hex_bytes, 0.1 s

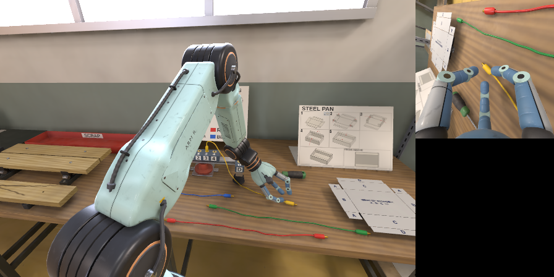R 268 527 530, 69 67 -27, -63 74 24, 28, tips 0 -22 147, 19 11 147, -19 11 146. Base. Camera 578, -1 47 88, 100 3 0

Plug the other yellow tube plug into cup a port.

7E981286D800800800CDE800800800800800800800800800800800800
